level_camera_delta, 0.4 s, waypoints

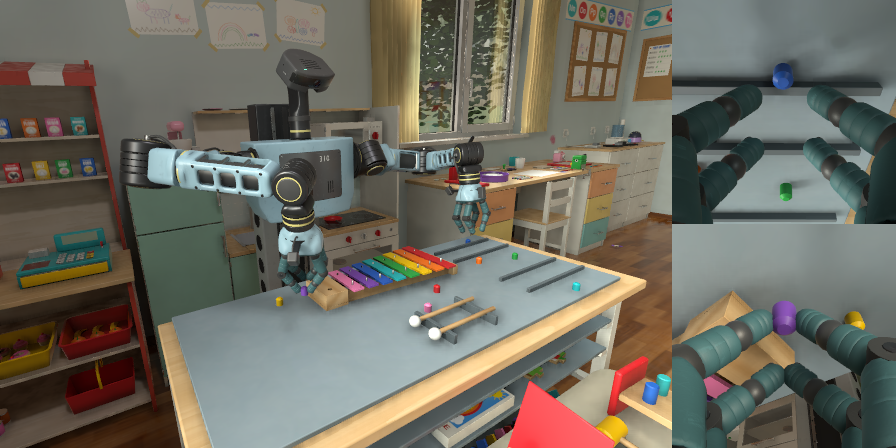R -74 312 683, 1 97 25, -100 -1 7, 10, tips 19 -13 131, 19 13 131, -19 7 129, -19 -7 129. L 400 325 1054, 7 99 -11, 86 0 51, 25, tips 19 21 131, 19 -20 131, -19 -21 131, -19 21 131. Base. Camera 390, -1 27 96, 100 4 0

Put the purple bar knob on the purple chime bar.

R602490562501472499490t500506498i500489496m500497499r500503499 L500500500500500500499t500500500i500500500m500500500r500500500 B500500500
